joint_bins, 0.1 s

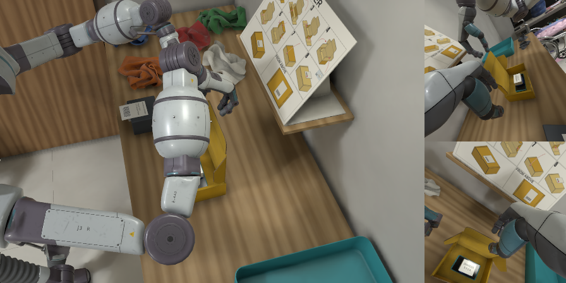R joints 101 22 -58 105 49 -107 63, 733 33 312, -9 0 -100, 100 1 -9, 28, tips 21 34 153, 30 82 154, 6 82 154. L joints 68 54 -25 110 94 -77 -30, 670 238 244, 7 -16 -98, -36 92 -18, 52, tips 21 -22 153, 30 -94 155, 6 -95 154. Torso joints 442. Base. Camera 501 -813 1239, 16 61 -78, 96 -26 0

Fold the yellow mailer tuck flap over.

129 129 125 129 129 130 130 60 128 128 128 128 128 128 128 128 128 128 128 128 128 128 128 128 113 128 128 128 128 128 128 128 128 128 128 128 128 128
